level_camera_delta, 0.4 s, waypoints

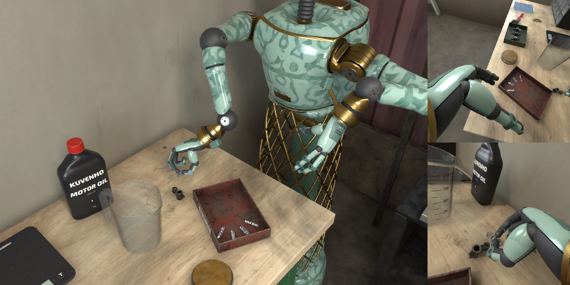R -104 759 847, -21 89 -41, -94 -8 33, 2, tips 15 27 90, 16 46 92, 5 37 56. L 194 604 758, -62 67 41, 16 -40 90, 81, tips 13 10 103, 18 -89 104, 3 -89 105. Camera 825, -1 61 79, 100 1 0

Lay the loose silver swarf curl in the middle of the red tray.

R581507441499446499499t500503499i501497498m500500500 L500500500500500500500
